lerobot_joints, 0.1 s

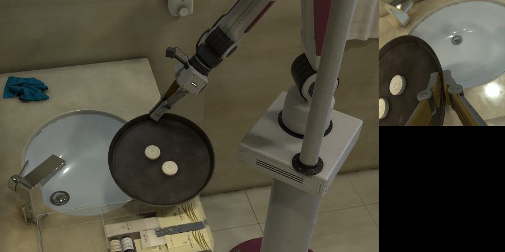R joints -40 3 142 -49 -9 -129, 356 322 986, 42 51 -75, 67 -73 -12, 6. Camera -396 1473 2131, 37 -66 -65, -86 -51 4
{"j1.pos": -39.7, "j2.pos": 3.1, "j3.pos": 141.9, "j4.pos": -49.3, "j5.pos": -9.2, "j6.pos": -128.7, "grip.pos": 4}

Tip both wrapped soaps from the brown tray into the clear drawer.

{"j1.pos": -50.5, "j2.pos": -1.3, "j3.pos": 137.5, "j4.pos": -61.5, "j5.pos": 7.2, "j6.pos": -116.4, "grip.pos": 0}
